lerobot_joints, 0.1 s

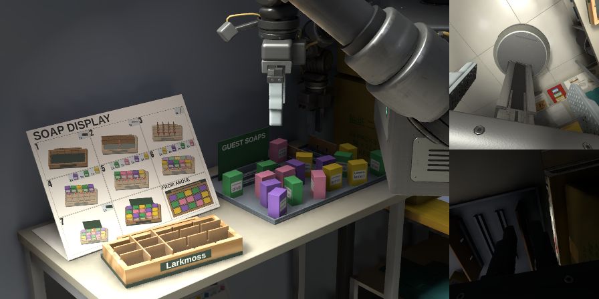R joints 67 82 -115 45 -50 29 -71, 243 -832 73, 0 -1 -100, -70 -72 1, 20. L joints 129 10 -86 131 -69 35 -140, 313 51 428, 0 0 -100, 0 -100 0, 110. Torso joints 873. Base. Camera 259 1253 821, 11 -92 -36, -99 -11 -2
{"right_j1.pos": 67.3, "right_j2.pos": 81.7, "right_j3.pos": -115.2, "right_j4.pos": 44.8, "right_j5.pos": -50.1, "right_j6.pos": 28.6, "right_j7.pos": -71.2, "right_grip.pos": 18, "left_j1.pos": 129.0, "left_j2.pos": 9.6, "left_j3.pos": -85.7, "left_j4.pos": 131.4, "left_j5.pos": -69.4, "left_j6.pos": 35.0, "left_j7.pos": -140.1, "left_grip.pos": 100, "t1.pos": 873.5, "forward.pos": 0.0, "left.pos": 0.0, "turn_left.pos": 0.0}

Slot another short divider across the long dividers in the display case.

{"right_j1.pos": 65.7, "right_j2.pos": 80.9, "right_j3.pos": -115.2, "right_j4.pos": 44.4, "right_j5.pos": -48.5, "right_j6.pos": 29.1, "right_j7.pos": -70.0, "right_grip.pos": 18, "left_j1.pos": 129.0, "left_j2.pos": 9.5, "left_j3.pos": -85.7, "left_j4.pos": 131.2, "left_j5.pos": -69.4, "left_j6.pos": 35.0, "left_j7.pos": -140.1, "left_grip.pos": 100, "t1.pos": 873.4, "forward.pos": 0.0, "left.pos": 0.0, "turn_left.pos": 0.0}
